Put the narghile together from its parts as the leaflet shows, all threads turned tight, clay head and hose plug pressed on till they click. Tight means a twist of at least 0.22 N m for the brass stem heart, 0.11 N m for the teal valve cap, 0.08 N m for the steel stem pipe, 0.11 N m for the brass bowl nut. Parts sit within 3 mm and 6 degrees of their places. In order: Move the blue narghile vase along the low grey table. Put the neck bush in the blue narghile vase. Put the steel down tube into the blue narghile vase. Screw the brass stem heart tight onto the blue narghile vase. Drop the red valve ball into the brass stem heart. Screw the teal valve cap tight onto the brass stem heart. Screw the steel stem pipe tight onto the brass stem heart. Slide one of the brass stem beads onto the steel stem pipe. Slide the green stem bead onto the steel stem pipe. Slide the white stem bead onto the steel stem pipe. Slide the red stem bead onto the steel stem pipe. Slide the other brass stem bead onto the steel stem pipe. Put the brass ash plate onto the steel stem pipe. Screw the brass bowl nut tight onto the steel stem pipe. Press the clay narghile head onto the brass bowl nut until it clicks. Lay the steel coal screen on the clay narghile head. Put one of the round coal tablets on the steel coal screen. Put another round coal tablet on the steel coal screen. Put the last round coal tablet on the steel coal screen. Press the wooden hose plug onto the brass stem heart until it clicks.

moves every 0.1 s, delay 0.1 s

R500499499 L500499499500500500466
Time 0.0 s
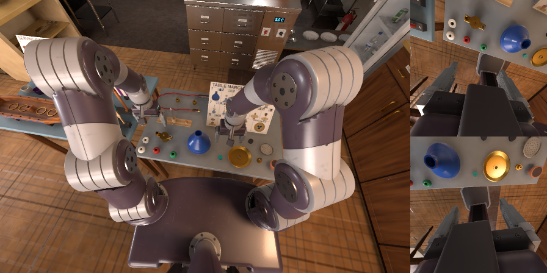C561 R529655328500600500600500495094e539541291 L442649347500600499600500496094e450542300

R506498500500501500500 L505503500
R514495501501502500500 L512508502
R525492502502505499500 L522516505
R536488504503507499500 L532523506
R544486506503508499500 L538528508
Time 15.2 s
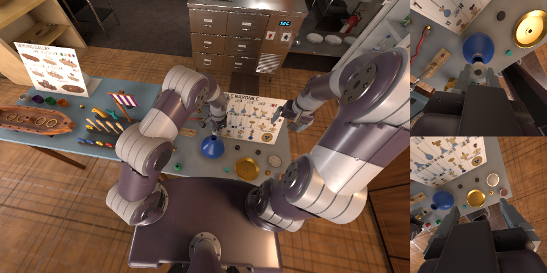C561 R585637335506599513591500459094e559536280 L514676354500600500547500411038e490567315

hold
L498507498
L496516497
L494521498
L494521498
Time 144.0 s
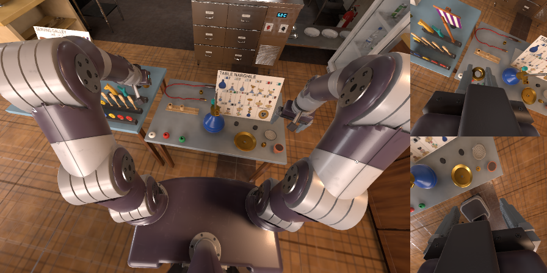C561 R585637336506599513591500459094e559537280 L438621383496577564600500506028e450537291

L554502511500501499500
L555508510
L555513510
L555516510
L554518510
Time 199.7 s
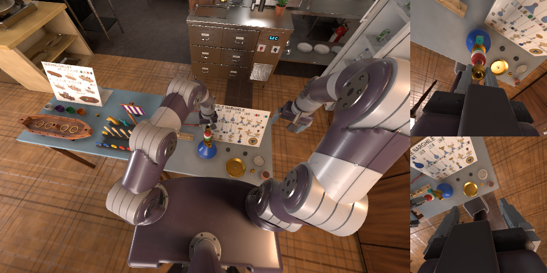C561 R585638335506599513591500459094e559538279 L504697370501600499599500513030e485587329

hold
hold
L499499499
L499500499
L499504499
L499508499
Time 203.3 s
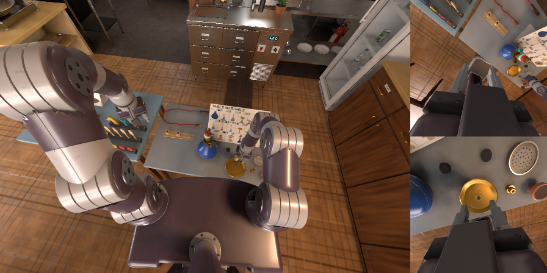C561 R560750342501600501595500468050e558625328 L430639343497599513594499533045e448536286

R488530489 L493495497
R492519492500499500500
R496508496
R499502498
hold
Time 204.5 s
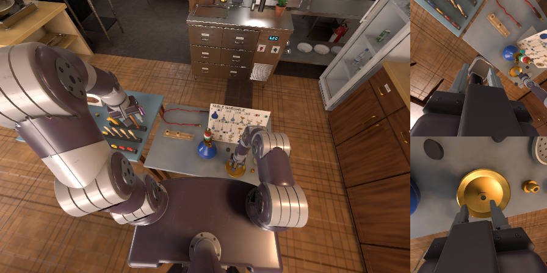C561 R555765338500600500596500470050e553640324 L426637342496599513594500534045e447536284

hold
hold
R504506498
R508513496
R508518496
R505520497
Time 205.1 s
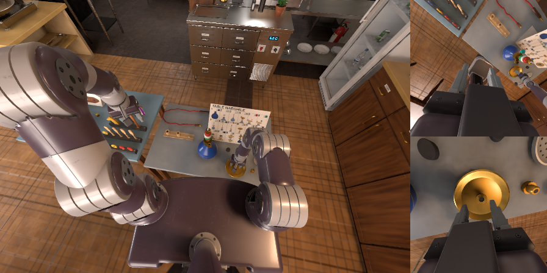C561 R557768337500600500595500470050e555643323 L426637342496599513594500534045e447536284

R503518498
R501514499
R500509499
R500505499
R500502500
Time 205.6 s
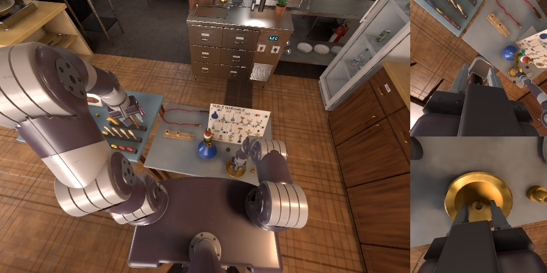C561 R558777336500600500596500470050e555653319 L426637342496599513594500534045e447536284

R500502500501501500495
hold
R501500499500500500495
hold
R500500499500500500495
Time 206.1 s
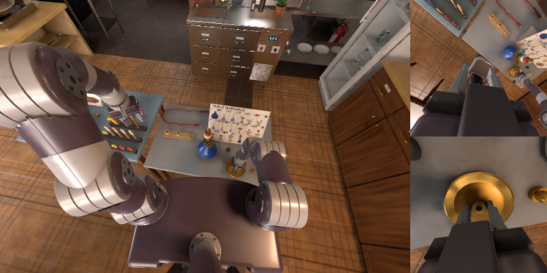C561 R558778337500600500595500470040e556654319 L426637342496599513594500534045e447536284

hold
R500500499500500500495
hold
R500500499500500500495
hold
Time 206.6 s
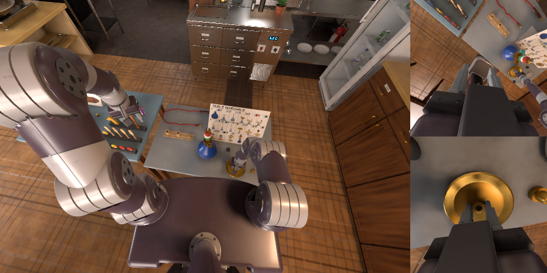C561 R558778337500600500595500470030e555654318 L426637342496599513594500534045e447536284

R500498499
R500489500
R499476502
R495462506
R490453512
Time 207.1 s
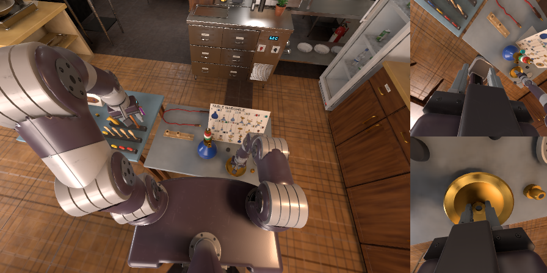C561 R557769338500600501595500470030e555643323 L426637342496599513594500534045e447536284

R487450517
R484449520499500500505
R483449521499500500505
R483448522
R484449522
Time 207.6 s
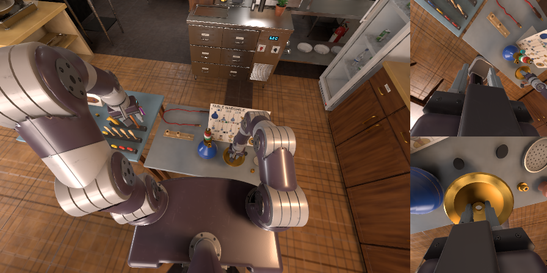C561 R550744347500600500595500470029e550622329 L426637342496599513594500534045e447536284

R484450521
R484449521
R483449521
R483448522
R483448522
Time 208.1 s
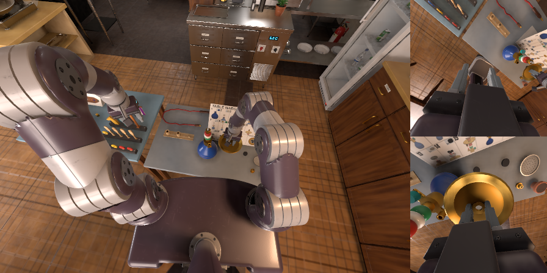C561 R541717359500600500595500470029e543599330 L426637342496599513594500534045e447536284

R484449521
R484450521
R486454519
R488460516
R491472511
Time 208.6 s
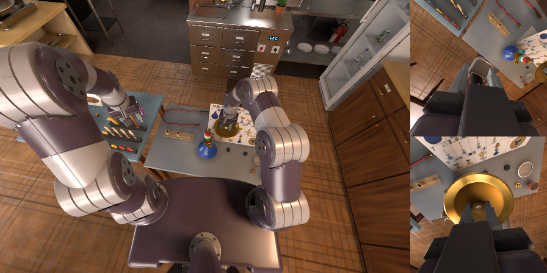C561 R533691370500600500595500470029e539582326 L426637342496599513594500534045e447536284

R495483506
R498492502
hold
hold
R492500498
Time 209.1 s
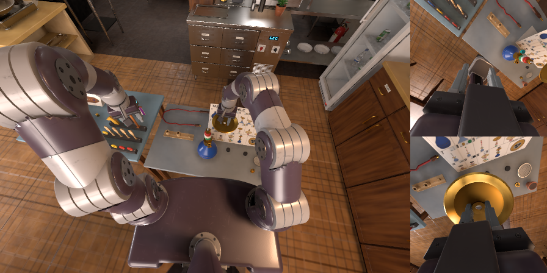C561 R531685373500600500595500470029e538578325 L426637342496599513594500534045e447536284

R481503496
R472506495
R465507495
R463507495
R466507494
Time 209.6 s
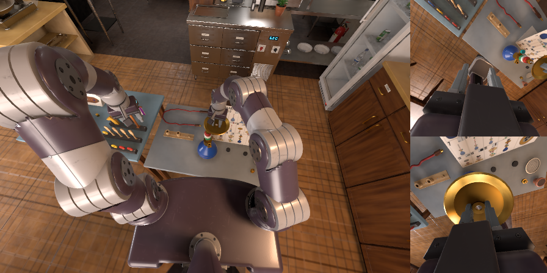C561 R515689371501600500595499470029e528582325 L426637342496599513594500534045e448536284

R475508495
R485509497
R493511498
R499510498
R501506498
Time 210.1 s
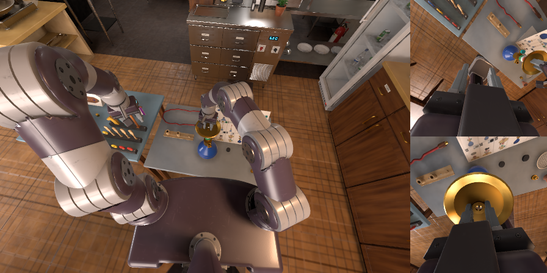C561 R507694370500600500595500470029e523587325 L426637342496599513594500534045e448536284

hold
hold
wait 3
R502498499
hold
hold
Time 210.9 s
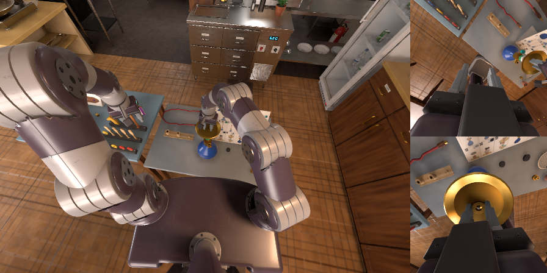C561 R507695370500600500595500470029e523588325 L426637342496599513594500534045e447536284

hold
R501501499
R501503500
R501505500
R501506499
R501504499
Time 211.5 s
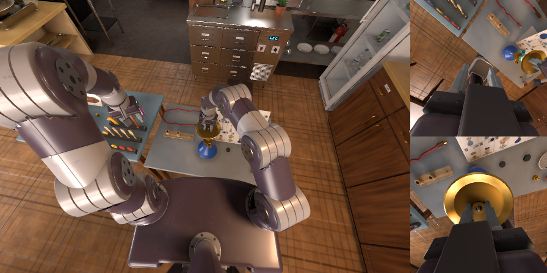C561 R507698370500600500595500470029e523590326 L426637342496599513594500534045e447536284

hold
hold
hold
R501500499500500500517
hold
hold
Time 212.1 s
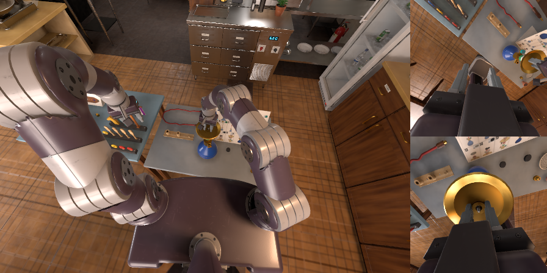C561 R507698371500600500595500470043e523590326 L426637342496599513594500534045e447536284

R501500498
R501498498
R501489498
R502479498
R513473493500499500500
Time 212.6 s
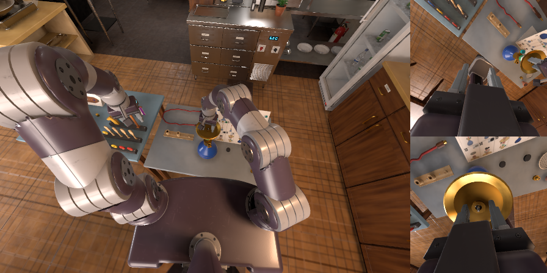C561 R508696370500600500595500470046e523588326 L426637342496599513594500534045e447536284

R526473487500498500500
R539483482500498500500
R548495478500497500500
R550502476499497500500
R550507475499497500500
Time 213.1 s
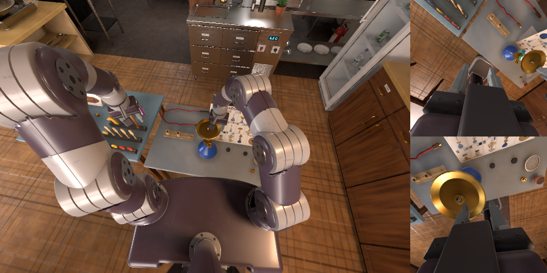C561 R523687363500600501596501473046e533575322 L426637342496599513594499534045e447536284

R548516476500497499500
R545524478500497499500
R542531479499497499500
R538536481500496499500
R535540483500496500500
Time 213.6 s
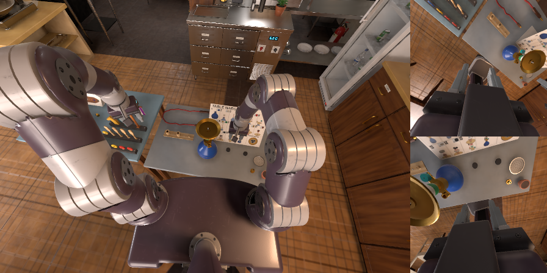C561 R547697351499600500598501479046e547577322 L426637342496599513594500534045e447536284

R532543483500496500500
R529544484501496499500
R528545485501497499500
R526546485500497499500
R526548486501497499500
